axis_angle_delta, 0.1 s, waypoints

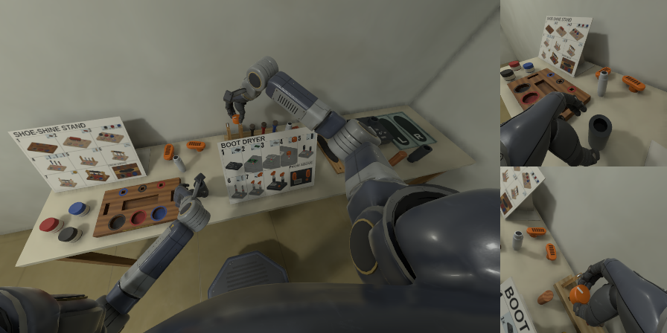R 634 -85 301, -1 0 -100, 88 48 -1, 27, tips 14 26 124, 23 68 125, 6 68 125, -10 43 56, -22 41 51. L 451 136 115, 50 -29 -82, -50 -87 0, 68, tips 15 -5 124, 24 -88 125, 6 -89 125, -10 -40 66, -21 -39 59. Base. Camera 103 -16 743, 54 -13 -83, -23 -97 0

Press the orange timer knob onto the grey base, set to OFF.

right position: 0.0 0.0 0.1; rotation: -0.11 -0.07 -0.99 0.4; gripper: 1.3; thumb: 0.3 3.6 -1.5; index: -0.1 -1.9 -0.7; middle: 0.0 -1.9 -0.8; ring: 0.0 0.0 -0.1; little: 0.1 -0.1 0.1
left position: 0.5 -0.1 -1.5; rotation: -0.27 -0.95 -0.12 0.5; gripper: 6.2; thumb: 0.0 -0.5 0.0; index: 0.0 0.3 0.0; middle: 0.0 0.3 0.0; ring: 0.0 0.0 0.0; little: -0.1 0.0 -0.1
base: 0.0 0.0 0.0
